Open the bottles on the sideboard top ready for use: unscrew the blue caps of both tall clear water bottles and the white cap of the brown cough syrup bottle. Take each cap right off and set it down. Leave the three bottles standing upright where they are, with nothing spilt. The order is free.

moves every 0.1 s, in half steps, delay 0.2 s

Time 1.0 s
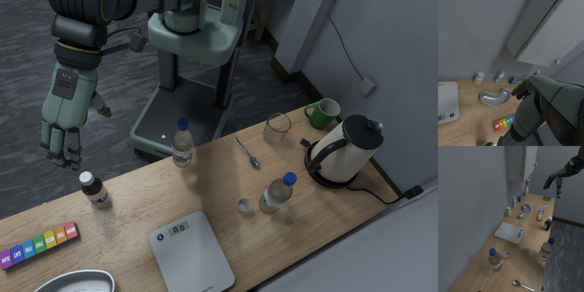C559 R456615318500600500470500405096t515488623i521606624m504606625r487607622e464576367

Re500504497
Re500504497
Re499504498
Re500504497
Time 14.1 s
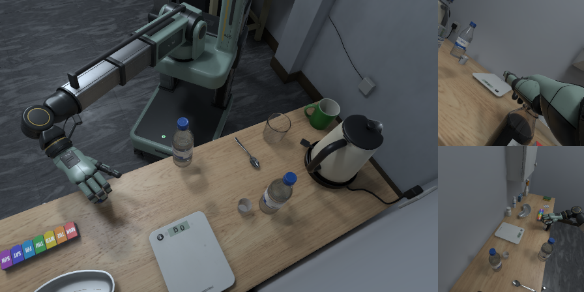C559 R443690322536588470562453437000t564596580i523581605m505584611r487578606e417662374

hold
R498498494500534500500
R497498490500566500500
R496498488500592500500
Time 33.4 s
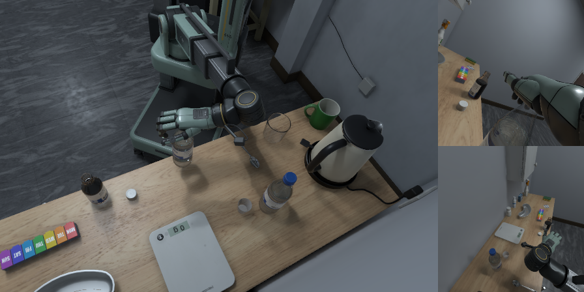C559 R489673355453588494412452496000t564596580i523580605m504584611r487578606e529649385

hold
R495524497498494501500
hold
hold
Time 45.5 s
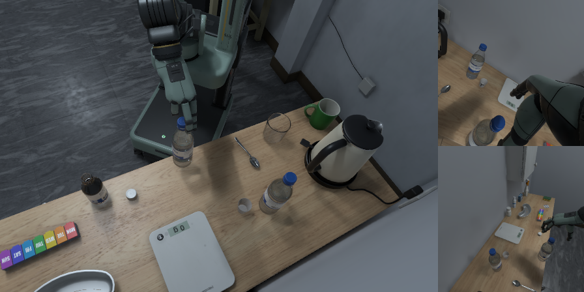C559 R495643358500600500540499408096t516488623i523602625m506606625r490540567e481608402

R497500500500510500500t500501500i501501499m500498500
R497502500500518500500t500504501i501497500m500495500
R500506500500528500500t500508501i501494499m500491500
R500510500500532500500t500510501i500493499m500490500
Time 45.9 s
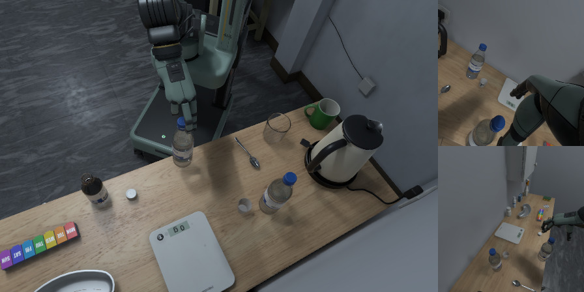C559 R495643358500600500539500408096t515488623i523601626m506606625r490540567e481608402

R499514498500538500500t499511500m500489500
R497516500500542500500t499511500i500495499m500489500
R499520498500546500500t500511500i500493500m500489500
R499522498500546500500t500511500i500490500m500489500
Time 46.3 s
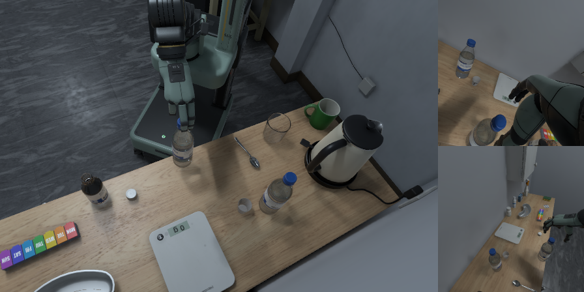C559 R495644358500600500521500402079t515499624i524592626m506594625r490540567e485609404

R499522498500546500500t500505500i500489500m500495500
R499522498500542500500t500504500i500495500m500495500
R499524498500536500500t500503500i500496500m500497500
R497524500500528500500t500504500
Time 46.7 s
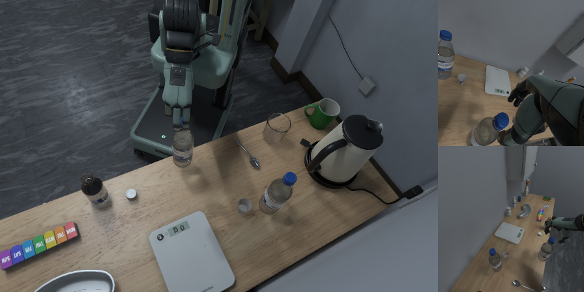C559 R495648358500600500494500400056t515511624i524582625m506582625r490540567e491613406

R497522500500520500500t500502500m500499500r500500499
R499518498500514500500t500507500i500495500m500496500r500500498
R499514498t500499500i500499500m501500500r500500499
R499512498t500501500i500501500
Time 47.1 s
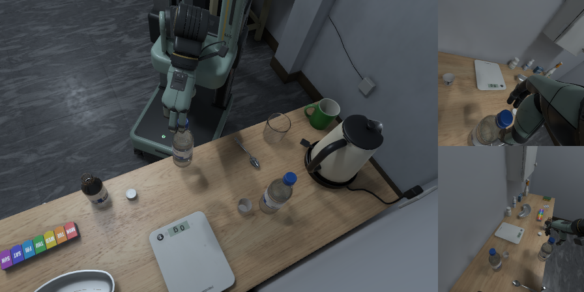C559 R495652358501600500476500403049t515514624i524578625m506579625r490540566e495616406

Rt500498500m500501500r500500501
hold
hold
hold
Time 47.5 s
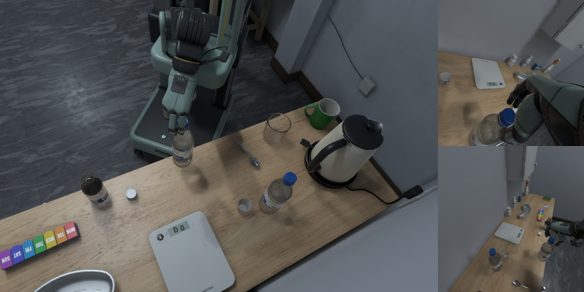C559 R495654358501600500472500404048t515516624i524578625m507578625r490540565e496618406

Rt500504500i500496500m500497500
Rt500505500i500495500m500495500
Rt500505500i500495500
Rt500505500i500495500m500495500
Rt500504500i500495500m500495500
Rt500504500i500495500m500495500
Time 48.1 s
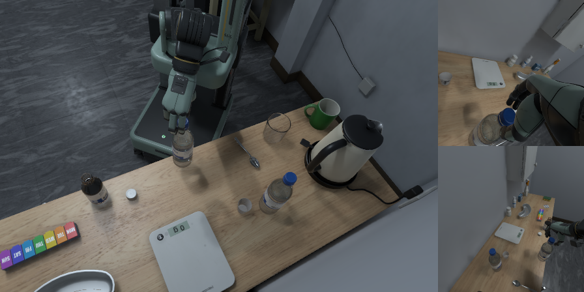C559 R495654358500600500472500404041t515519624i524574625m506575625r490540566e496618406

Rt500504500i500495500m500495500
Rt500504500i500495500m500495500
Rt500504500i500495500m500495500
Rt500499500i500499500m500495500
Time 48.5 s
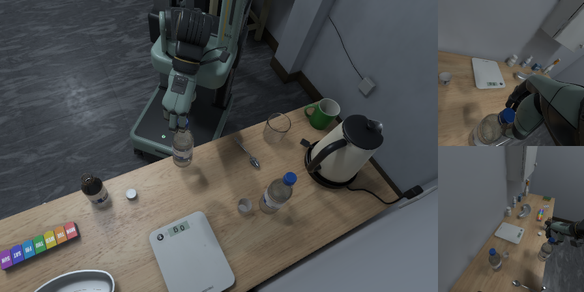C559 R495654358500600500472500404029t515524624i524568625m506568625r490540566e496618406

Rt500507498i500497499m500498499r500500499
Rt501514497i499494498m500496498r500500497
Rt502520495i499492498m500494497
Rr500500497
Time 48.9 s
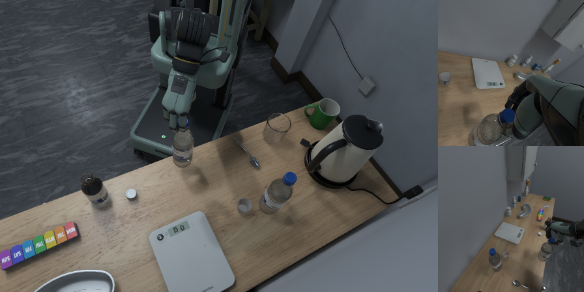C559 R495654358500600500472500404026t515525624i524565626m506565625r490540566e496618406

Ri499490497m500492497r500500497
hold
Ri498490497r500500497
hold
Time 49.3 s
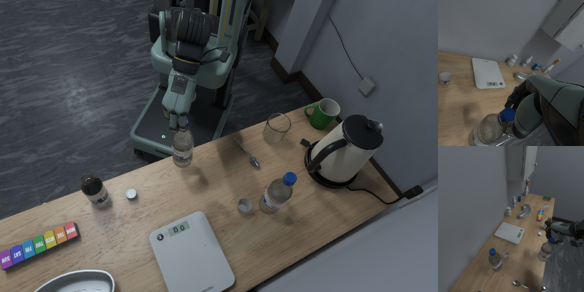C559 R495654358500600500472500404024t515526624i524565625m507565625r490541561e496618406

Rr500501497
hold
R497496500
R497490500r500501498
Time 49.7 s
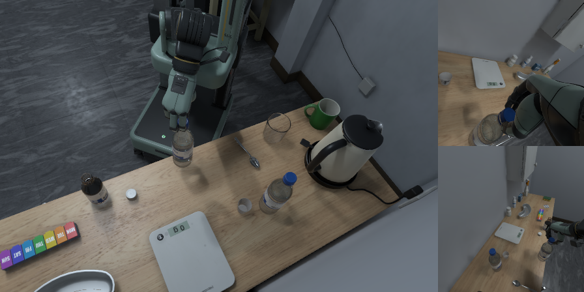C559 R495654358500600500472500404024t515526624i524565625m507565625r490541558e496618406

R497488500
hold
hold
hold
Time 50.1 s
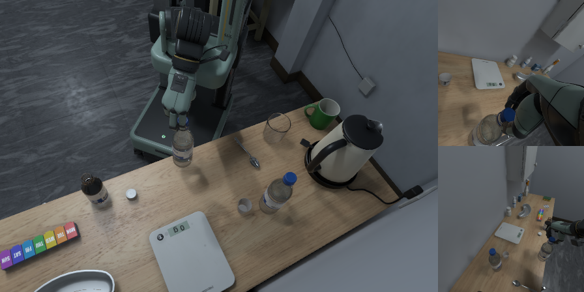C559 R495653358500600500472500404024t515526624i524565625m507565625r490542556e496617406

R500488500
R500476500
R503454495500504500500
R510446487500508500500
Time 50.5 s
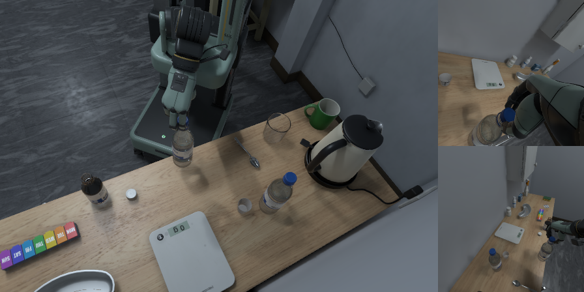C559 R495652358500600500472500404024t515526624i524565625m507565625r490542556e496617406

R531480465500514500500
R552534446500520500500
R561588436501520502500
R558616438500520500500
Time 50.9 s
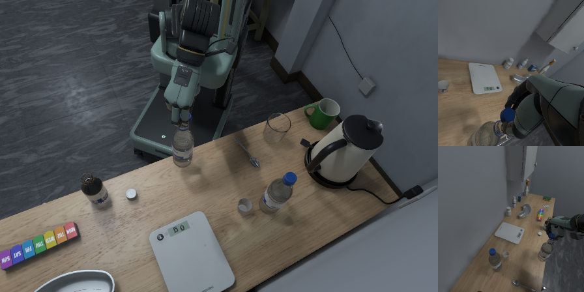C559 R498646355500600500467500405024t515526624i524565625m507565625r490542556e499610403

R548632448500516500500
R539638456499514498500
R534644465499512498500
R526644472500510500500
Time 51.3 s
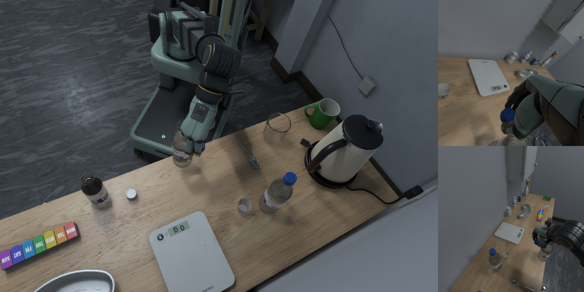C559 R508666345500600500457500410024t515526624i524565625m507565625r490542556e510624393

R519640479500508500500
R512626486500506500500
R505604493499504498500
R502580499
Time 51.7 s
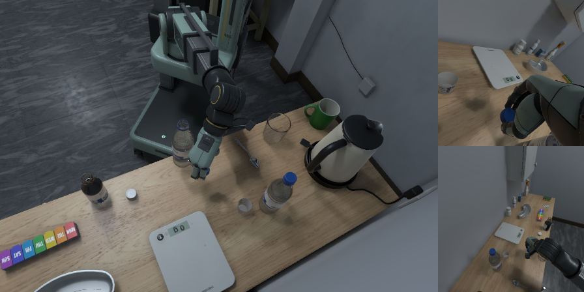C559 R513691340500600501451500413024t515526624i524565625m507565625r490542556e516645388

R500554500
R497532500
R497514500500502500500
R497506500
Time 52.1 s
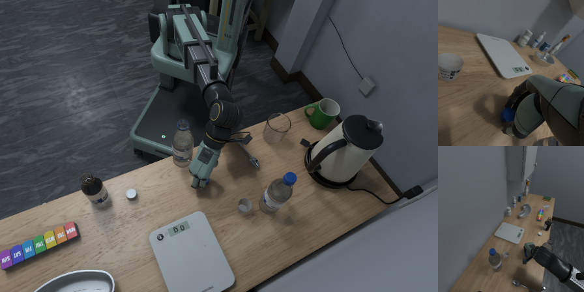C559 R513705339500600500450500413024t515526624i524565625m507565625r490542556e517659388

hold
hold
Rt502513497i499493499m499494498r500501500
Rt501505499i500498499m500498499r500501500
Rt500499500i500501500m500501500r500499500
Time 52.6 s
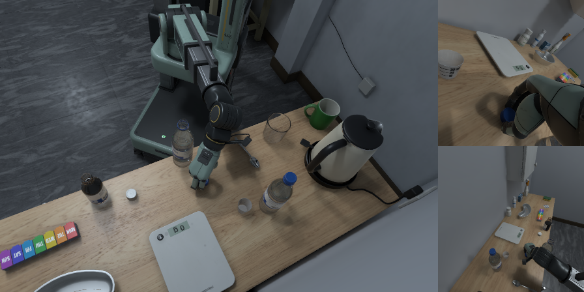C559 R513706339500600500450500414024t515526624i524565625m507565625r490542556e517660388

Rr500499500
Rt500499500i500501500m500501500
Rt500499500m500501500
Rt500497500i500503500m500503500
Rt500493500i500508500m500508500r500499503
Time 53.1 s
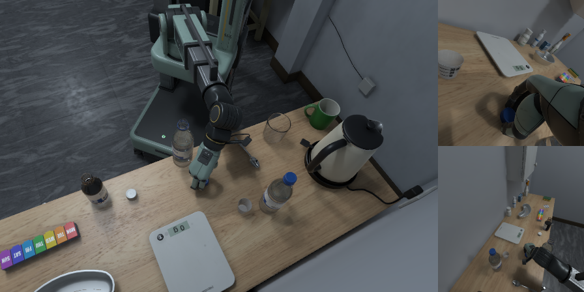C559 R513706339500600500450500414027t515525624i524567625m506567625r490542556e517660388

Rt500490500i499511500m500511500r500499505
Rt500490500i499511500m500508500r500499507
Ri499508500m500505500r500499506
Rt499500500r500499505
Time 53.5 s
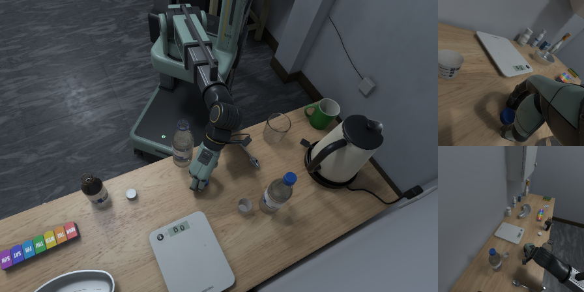C559 R513706339500600500450500414042t515518624i524575625m506575625r490541560e517660388

R499494498t500504500
R499470498i500502500
R502440499t501510499i500496500m500496499r500501499
R517406496496506501500t501514498i500492500m500493499r500500497
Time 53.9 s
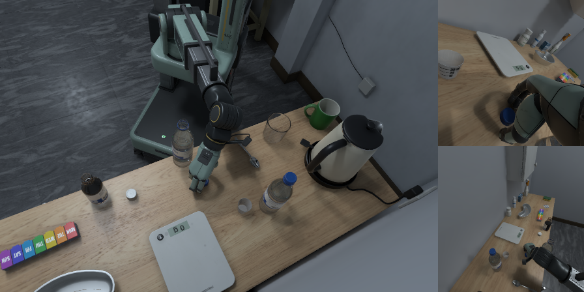C559 R513705339500600500450500414048t515516624i523581625m506578625r490540565e517660388

R538386490491512505500t500499500i501498500m500498500r500500501
R559378484486516508500t499496501i501500500
R571380477483516511500t499492501i501500500
R581384473482516512500
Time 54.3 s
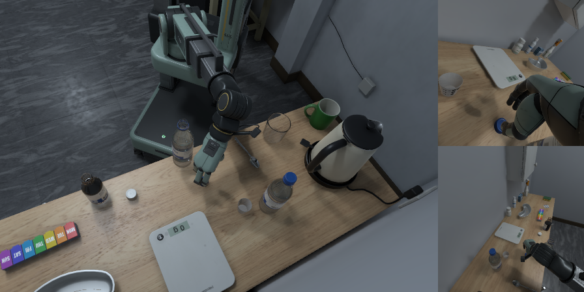C559 R517690338499600497446497416036t516524624i523576625m506574625r490540565e520650388

R587388468482516512500
R592392465480516513500
R592396462478518515500
R593398459478518515500
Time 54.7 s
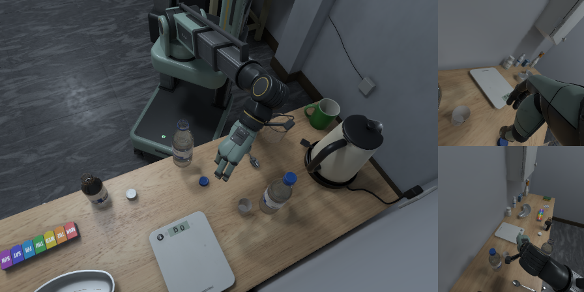C559 R529672334492599488440485422042t515518624i524576625m506575625r490540566e537635385

R595400455477518516500
R595404449478520518500
R594410448479522519500
R584434451481522518500
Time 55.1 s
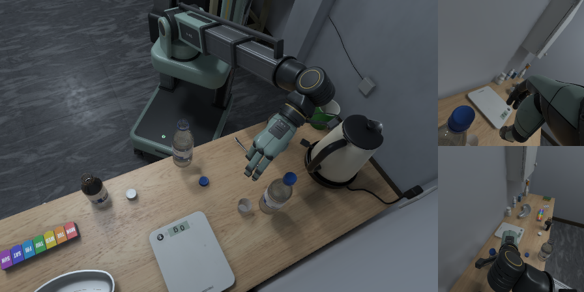C559 R546652325480595476433469432042t515518624i524575625m506575625r490540566e557624379

R567462459484522515500
R541486475489514512500
R519496485494508505500
hold
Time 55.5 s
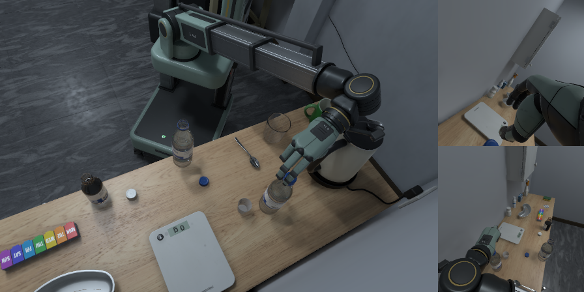C559 R560642317467589469429455446042t515518624i524575625m506575625r490540566e578618370

hold
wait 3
R496498501
hold
hold
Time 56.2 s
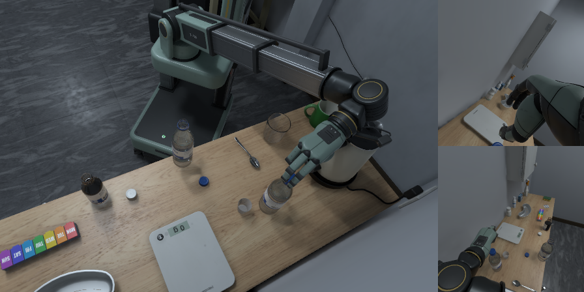C559 R561642316465588468429453448042t515518624i524575625m506575625r490540566e582619368

hold
Ri500501500
Rt515505501i500511500m500505502r500500501
R497498500t541527493i501532496m500521503r500499515
Rt552549477i502555482m499548498r497526547
Rt538564461i502551477m498561485r493577547
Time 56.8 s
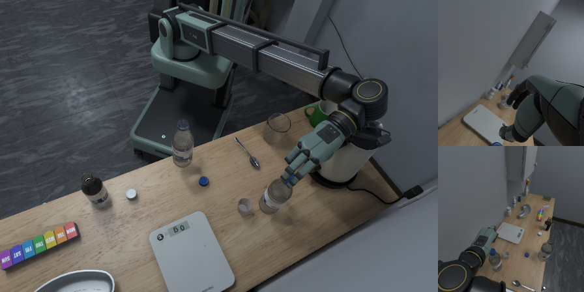C559 R561642316465588468429453448043t517519625i524578626m506576625r490540566e582619368

Rt502565454i501536476m498549480r493598519
Rt488542468m499526483r496577489
Rt487518487i500504496m499513488
Rt493504499i499491507m500504496r500512490
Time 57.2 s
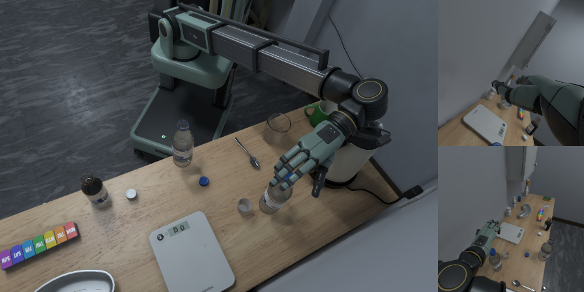C559 R561642316465588468429453448039t573583588i526637604m505638616r484606620e582619368

Rt500499502i498469515m500484509r500495503
Rt504496503i497452509m500455514r502470512
Rt505494504i498455499m500443505r503451508
Rt504496502i499469492m500457496r503452498
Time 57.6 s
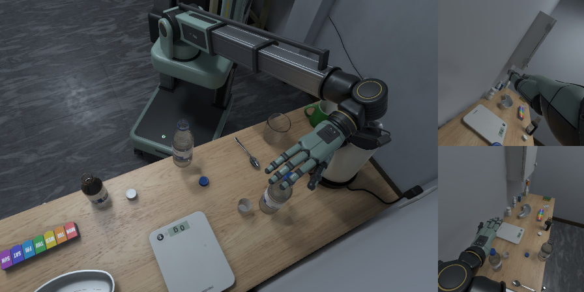C559 R561642316465588468429453448021t558602575i525630608m504646609r483640602e582619368

Rt503497502i500486494r502471494
Rm500493497r501487497
Rm500496498r500493498
R497502500r500496498
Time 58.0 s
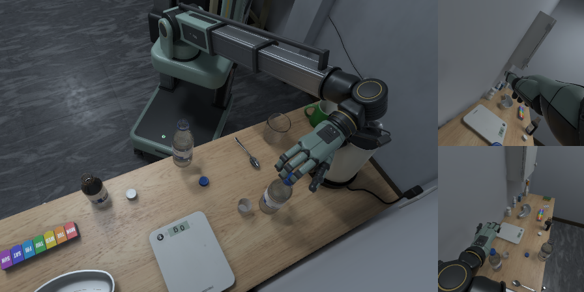C559 R561642316465588468429453448000t563597579i523582606m505588613r486585608e582619368

R497520500500502500500
R497544500500508500500
R496572498500520500500
R494590499500532500500
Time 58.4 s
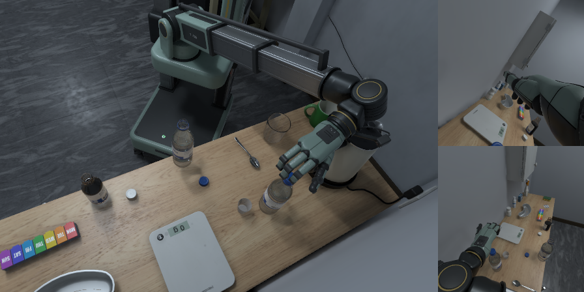C559 R561642316465588468429453448000t564596580i523581605m505584611r487579606e582620368

R493594501500540500500
R493590503502542499500
R494578502502534499500
R494566502503524500500
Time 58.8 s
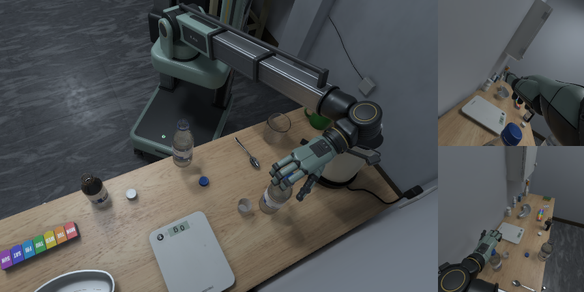C559 R561654316461588473423453457000t564596580i523581605m505584611r487579606e586632363

R496548501
R497532500
R497526500500502500500
R497526500
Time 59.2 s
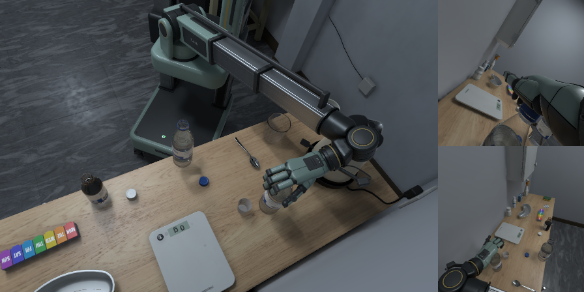C559 R560669317456588482416453473000t564596580i523581605m505584611r487579606e589643357

R496530498498500501500
R496526498498496501500
R495526497500492503500
R496526495500490503500
